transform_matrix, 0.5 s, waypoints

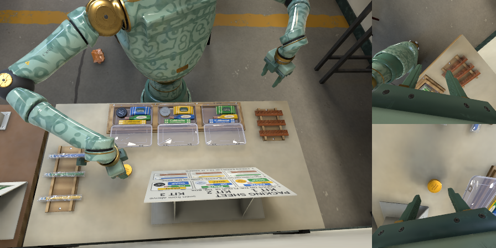R 382 -410 71, 1 9 -100, -99 13 0, 68. L 390 288 133, 0 -1 -100, 100 0 0, 60. Base. Camera 675 -378 883, -35 29 -89, 54 84 6
right matrix: -0.134 -0.991 0.012 0.382 -0.987 0.135 0.087 -0.410 -0.087 -0.001 -0.996 0.071; gripper: 0.068
left matrix: 0.004 1.000 0.004 0.390 1.000 -0.004 -0.008 0.288 -0.008 0.004 -1.000 0.133; gripper: 0.060
base: 0.000 0.000 0.000

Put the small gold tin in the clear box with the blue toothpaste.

right matrix: -0.134 -0.991 0.012 0.381 -0.987 0.135 0.086 -0.410 -0.087 0.000 -0.996 0.010
